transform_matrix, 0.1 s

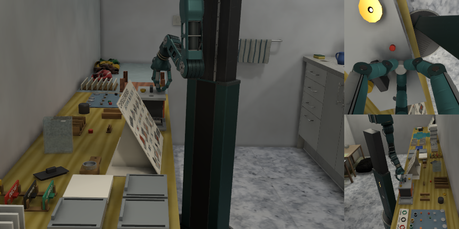R -19 -241 177, 0 1 -100, 9 100 1, 15, tips 0 -16 151, 11 6 151, -16 9 152. Base. Camera 1470 1144 620, -72 -63 -27, -67 75 3
matrix: -0.996 0.091 0.004 -0.019 0.091 0.996 0.008 -0.241 -0.003 0.008 -1.000 0.177; gripper: 0.015; thumb: 0.000 -0.016 0.151; index: 0.011 0.006 0.151; middle: -0.016 0.009 0.152
base: 0.000 0.000 0.000

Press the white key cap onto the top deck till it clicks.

matrix: -0.996 0.092 0.001 -0.018 0.092 0.996 0.005 -0.241 -0.001 0.005 -1.000 0.179; gripper: 0.007; thumb: 0.000 -0.017 0.151; index: 0.012 0.006 0.151; middle: -0.017 0.009 0.152
